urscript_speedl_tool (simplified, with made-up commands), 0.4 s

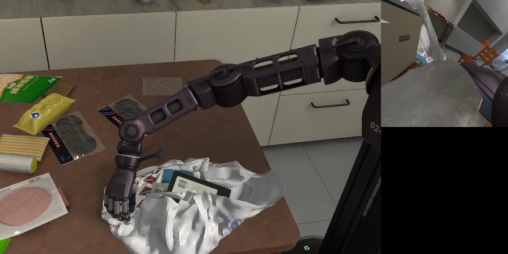R -100 925 735, 12 98 -18, -34 -13 -93, 19, tips 12 23 105, 18 55 106, 4 56 106, -11 56 102, -24 58 92. Base. Camera 1720, 4 65 76, 100 -6 0

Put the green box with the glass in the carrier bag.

speedl(in_tool([-0.003, -0.029, -0.002, -0.03, -0.02, 0.14]), a=5)
rq_move(193)
set_thumb([0.003, 0.000, 0.000])
set_index([0.000, 0.000, 0.000])
set_middle([-0.002, 0.000, -0.003])
set_ring([0.000, 0.000, 0.000])
set_little([0.000, 0.000, 0.000])
set_base([0.000, 0.000, 0.000])
